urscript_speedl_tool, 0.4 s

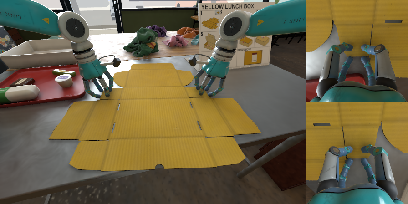R 201 275 373, -13 99 -1, 69 9 72, 34, tips 0 -23 123, 23 0 123, 0 24 124, -25 0 124. L -189 276 364, 12 99 0, 71 -9 -69, 35, tips 0 23 123, 23 0 123, 0 -25 123, -24 0 123. Base. Head 0 42. Camera 291, 0 67 74, 100 0 0

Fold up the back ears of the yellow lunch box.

speedl(in_tool([0.008, -0.011, -0.040, 0.00, 0.00, 0.00]), a=5) # right
rq_move(192) # right
set_thumb([0.000, 0.000, 0.000]) # right
set_index([0.000, 0.000, 0.000]) # right
set_middle([0.000, -0.003, 0.001]) # right
set_ring([0.006, 0.000, -0.001]) # right
speedl(in_tool([0.010, 0.009, -0.042, 0.00, 0.00, 0.00]), a=5) # left
rq_move(212) # left
set_thumb([0.000, 0.000, 0.000]) # left
set_index([0.000, 0.000, 0.000]) # left
set_middle([0.000, 0.005, 0.001]) # left
set_ring([0.000, 0.000, 0.000]) # left
set_base([0.000, 0.000, 0.000])
set_head([0.00, 0.00])
